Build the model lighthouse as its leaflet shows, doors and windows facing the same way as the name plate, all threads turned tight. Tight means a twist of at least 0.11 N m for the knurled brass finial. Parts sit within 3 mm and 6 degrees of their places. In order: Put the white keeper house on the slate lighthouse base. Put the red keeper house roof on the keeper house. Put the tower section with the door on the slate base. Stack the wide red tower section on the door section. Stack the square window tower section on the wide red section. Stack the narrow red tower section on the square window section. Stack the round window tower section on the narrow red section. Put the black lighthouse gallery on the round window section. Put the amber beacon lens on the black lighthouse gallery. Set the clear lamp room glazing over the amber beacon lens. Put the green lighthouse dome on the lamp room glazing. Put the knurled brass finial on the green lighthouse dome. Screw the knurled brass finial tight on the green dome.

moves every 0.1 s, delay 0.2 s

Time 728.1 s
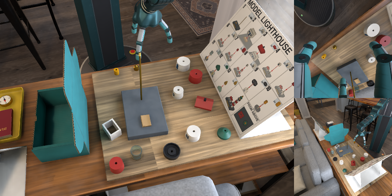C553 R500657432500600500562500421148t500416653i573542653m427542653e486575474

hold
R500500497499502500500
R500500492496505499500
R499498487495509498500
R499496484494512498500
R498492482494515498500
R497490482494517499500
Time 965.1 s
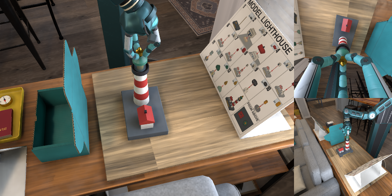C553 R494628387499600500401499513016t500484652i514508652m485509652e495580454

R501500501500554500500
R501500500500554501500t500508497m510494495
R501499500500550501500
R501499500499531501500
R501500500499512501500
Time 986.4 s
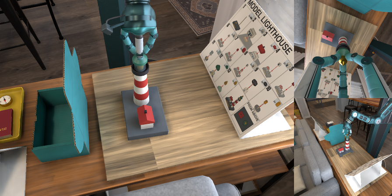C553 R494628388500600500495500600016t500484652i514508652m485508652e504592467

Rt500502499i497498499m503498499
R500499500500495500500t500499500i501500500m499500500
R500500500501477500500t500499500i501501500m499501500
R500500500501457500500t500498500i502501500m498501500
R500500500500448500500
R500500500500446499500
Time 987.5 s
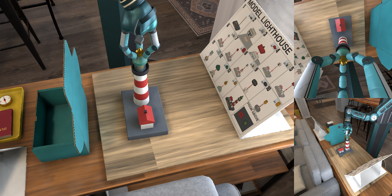C553 R494628388499600500407499537022t500481653i517510653m483510652e496582457

R500499500500489500500
hold
hold
Rt500503500i497498500m502499500
R500500500500504500500t500505500i495497500m504498500
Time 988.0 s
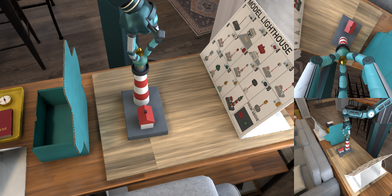C553 R494628388500600500401500490024t500480653i517510653m482510652e494574449

R500501500500523500500t500505500
R500501500500543500500i498499500m499500500
R500500500500552500500t500504498i496498498m504498498
R500500501500554500500t500507496i492495495m509495495
R500500501500554500500t500509495i489494493m512493494
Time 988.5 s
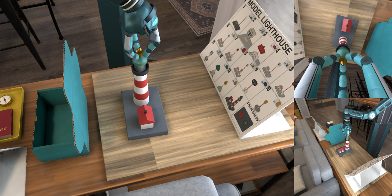C553 R494628388500600500401500513018t500483653i514508653m484509653e495580454

R500500500500554501500m510494495
R500500500500554501500i489494494
R500499501499550501500
R500499500499532501500
hold
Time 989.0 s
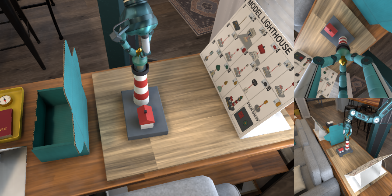C553 R494628388500600501467499595016t500484652i514508652m485509652e502590465

Rt500507497i491495495m507496496
R500499500499500500500t500505497i493496496m506497497
hold
R501499500500500500500
Rt500504498i494497497m505497498
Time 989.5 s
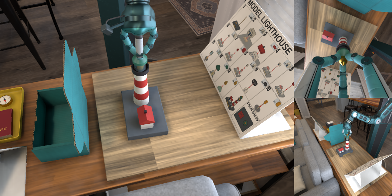C553 R494628388500600500495500600017t500484652i514508652m485509652e504592467

R500499500t500501499i498499499m502499499
R500499500500496500500t500499500i501500500m499500500
R500499501500477500500t500499500m499501500
R500500501500457500500t500498500i501501500m499501500
R499500500500448500500t500499500
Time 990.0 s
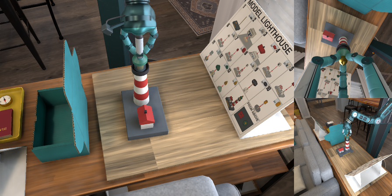C553 R494628388500600500493500600019t500483652i515509652m484509652e504592467

R499500500500447499500
R500500499500446499500m501500500
R500500500500446500500
R500499500500446500500
R500499500500450499500
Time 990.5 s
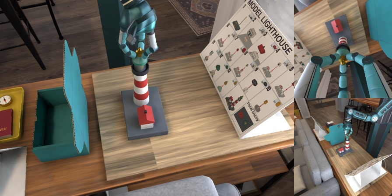C553 R494628388500600500417500555021t500481652i517510652m483510652e497585459

R500499500500469499500
hold
hold
R500500500500500500500
hold
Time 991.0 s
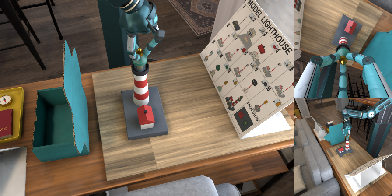C553 R494628388500600500400500490021t500481652i517510652m484509652e494575450

hold
Rt500501500i498499500m502499500
R500500500500504500500t500504500i496498500m499500500
R500500500500523501500
R500500500500543501500t500499500i496497500
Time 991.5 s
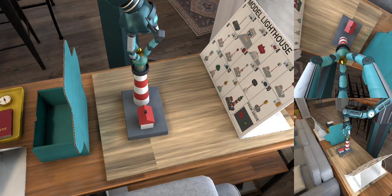C553 R494628388500600500400500491020t500482652i516509652m484509652e494575450

R500500501500552500500t500502499i497498498m504498499
R500500501500554500500t500505497i493496495m509495496
R500501501500554500500t500508496i489494493m512493494
R501500501499554500500m510494495
R502500500499554500500
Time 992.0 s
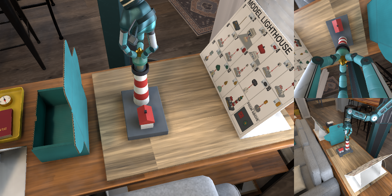C553 R494628388500600501426499567017t500483652i514508652m485509652e497585460

R502500500500550500500
R501499499499532501500
hold
hold
hold
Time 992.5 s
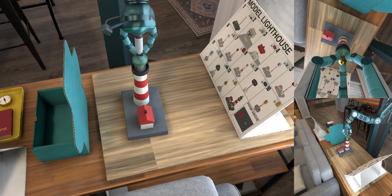C553 R494628388500600500495500600016t500484651i513508652m485509651e504592467

Rt500504499i495497498m505497498
R501499499500496500500t500499500i499500500m501500500
R501500499501477500500i501500500m499500500
R501500499501457500500t500499500
R500500500500448500500i500500499
R500500500500446499500m499500500
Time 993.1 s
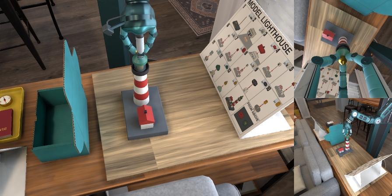C553 R494628388500600500481500598019t500482652i515509653m485509652e503591466

R500500500500446499500
R500499500500446499500
R500499500500446500500i498499499
R500499499500450499500m501500499
R500499499500468499500m501500500
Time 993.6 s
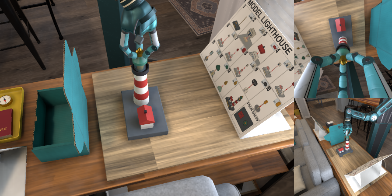C553 R494628388500600500407500538021t500482652i516509652m484509652e496582457

R500499500
hold
hold
Rt500504501i501501501m499501501
R500500500500504500500
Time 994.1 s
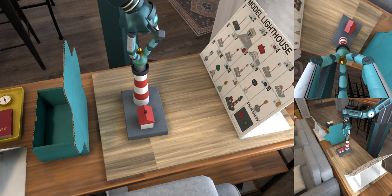C553 R494628388500600500401500490020t500482652i515509652m484509652e494574449

R500501500500523500500t500502500
R499501500500543501500t500502498i496498498m504497498
R499500501500552500500t500505496i492495496m509495496
R500500501500553500500t500507496i491495495m510494495
R500500501500554500500t500508496i491495495
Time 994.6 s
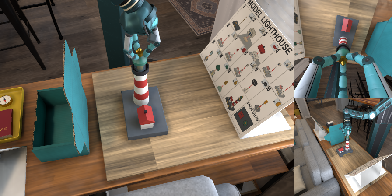C553 R494628388500600500403499523020t500483653i516509652m483510653e495580454

R500500500500554501500m509495496
R501499501500554501500i492495496m509495495
R501499501499550501500
R501499500499531500500
R501499500499511500500
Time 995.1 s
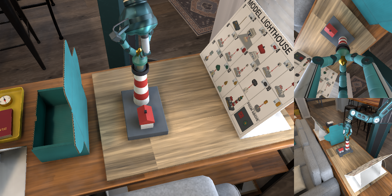C553 R494628388500600501468499595016t500484652i514508651m485509652e502590465

R501499500500502501500
Rt500504498i495496497m505496497
hold
hold
Rm506496497
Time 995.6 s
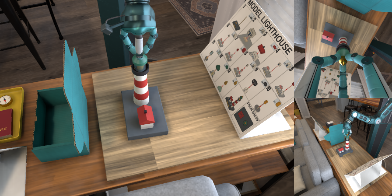C553 R494628388500600500496500600016t500484652i514508651m485509652e504592467

Rt500502499i497498499m503498499
Rt500501500i499500500m500500501
R501499500500487500500t500499500i501500500m499501500
R501500501500466500500t500499500
R500500501500452499500i500500499
R499500500500447499500
R499500499500446500500
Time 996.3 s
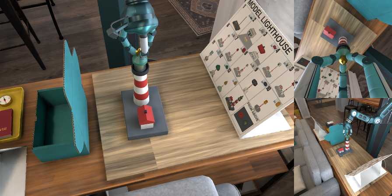C553 R495628388499600500472500596020t500482652i516509652m484509652e503591466

R499500499500446500500
R500500500500446499500
R500500500500446499500
R500499500500459499500
R500499500501480500500
